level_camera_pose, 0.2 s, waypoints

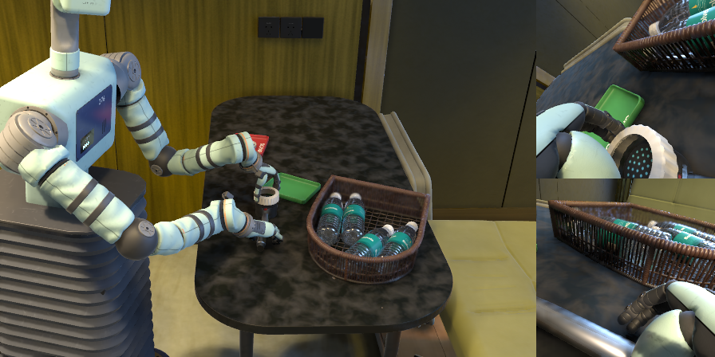R 16 1024 1547, 3 82 57, 100 -1 -4, 43, tips 13 11 104, 18 67 105, 3 67 105. L 22 972 1698, 0 100 0, -69 0 -73, 65, tips 13 -1 105, 18 -78 106, 3 -78 105. Base. Camera 1041, 1 48 88, 100 -3 0
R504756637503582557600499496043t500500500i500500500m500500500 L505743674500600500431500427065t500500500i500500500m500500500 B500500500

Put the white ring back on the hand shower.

R504756637502582557600500496036t500507500i500496500m500498500 L506744675500600500431500427050t501477499i499515500m500510499
